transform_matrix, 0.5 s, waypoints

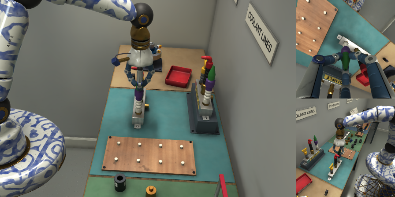R 440 277 165, 1 0 -100, -17 99 0, 17, tips 0 -16 144, 14 9 144, -14 8 144. Base. Camera 573 -573 760, -9 79 -61, 99 15 4
matrix: -0.985 -0.170 0.006 0.440 -0.170 0.985 -0.003 0.277 -0.005 -0.004 -1.000 0.165; gripper: 0.017; thumb: 0.000 -0.016 0.144; index: 0.014 0.009 0.144; middle: -0.014 0.008 0.144
base: 0.000 0.000 0.000

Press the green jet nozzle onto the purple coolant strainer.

matrix: -0.985 -0.170 0.005 0.440 -0.170 0.985 -0.002 0.277 -0.005 -0.003 -1.000 0.164; gripper: 0.020; thumb: 0.000 -0.017 0.145; index: 0.016 0.009 0.145; middle: -0.016 0.009 0.145
